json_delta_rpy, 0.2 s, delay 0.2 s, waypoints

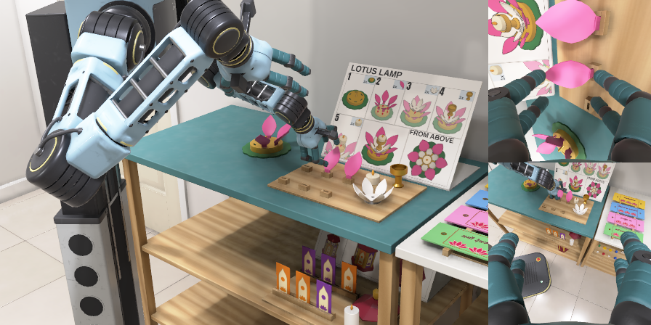R 344 -274 459, 25 78 -57, 96 -27 5, 112, tips 19 -66 131, 19 66 131, -19 66 131, -19 -66 131. L 446 328 91, 39 53 -75, -45 -60 -66, 53, tips 18 35 131, 19 -35 131, -19 -35 131, -19 35 131. Base. Camera 436 -1296 739, -12 91 -38, 99 11 -6

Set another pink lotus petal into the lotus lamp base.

{"right": {"position": {"x": 0.0, "y": 0.1, "z": 0.1}, "rotation": {"roll": 0.0, "pitch": -0.1, "yaw": 0.0}}, "left": {"position": {"x": 15.7, "y": 21.9, "z": -30.0}, "rotation": {"roll": 0.3, "pitch": 0.1, "yaw": -0.2}, "thumb": {"thumb_x": 0.0, "thumb_y": -0.2, "thumb_z": 0.0}, "index": {"index_x": 0.0, "index_y": 0.2, "index_z": 0.0}, "middle": {"middle_x": 0.0, "middle_y": -0.3, "middle_z": 0.1}, "ring": {"ring_x": 0.0, "ring_y": -0.5, "ring_z": 0.0}}}
